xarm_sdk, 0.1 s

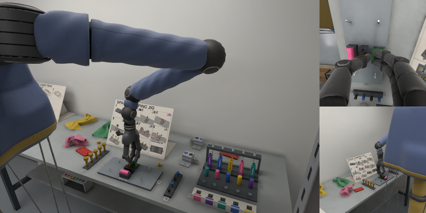R 481 -250 867, -7 -2 -100, 100 -3 -7, 2, tips 0 -13 176, 15 11 178, -15 11 178. Base. Camera -276 -783 1543, 83 40 -38, 42 -91 -3
arm.set_servo_cartesian([481.2, -249.5, 867.1, -176.0, 1.2, 88.2])
arm.set_gripper_position(10)
arm.move_thumb(0.0, -13.1, 175.9)
arm.move_index(15.2, 10.9, 177.8)
arm.move_middle(-15.2, 11.4, 177.8)
base.move(0.0, 0.0, 0.0)

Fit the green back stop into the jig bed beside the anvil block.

arm.set_servo_cartesian([481.4, -249.3, 866.8, -175.9, 1.2, 88.2])
arm.set_gripper_position(0)
arm.move_thumb(0.0, -12.1, 175.9)
arm.move_index(15.2, 9.9, 177.8)
arm.move_middle(-15.2, 10.4, 177.8)
